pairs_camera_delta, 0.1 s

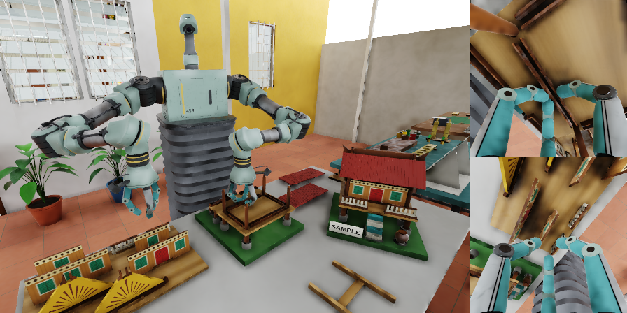R -265 160 688, 2 94 33, -62 -25 75, 29, tips 0 -23 147, 20 11 147, -20 11 147. L 29 169 855, 2 94 35, 61 26 -75, 10, tips 0 22 132, 6 -5 133, -7 -5 133. Base. Camera 530, -2 -94 -33

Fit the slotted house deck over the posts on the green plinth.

R: position x=+0 y=+0 z=+0 grip=+1 index index_x=+0 index_y=+0 index_z=+0 middle middle_x=+0 middle_y=+0 middle_z=+0 | L: position x=+0 y=+1 z=+1 rotation rx=+0.1 ry=+0.0 rz=-0.1 grip=+10 thumb thumb_x=+0 thumb_y=+5 thumb_z=+0 index index_x=+6 index_y=-4 index_z=+0 middle middle_x=-6 middle_y=-3 middle_z=+0
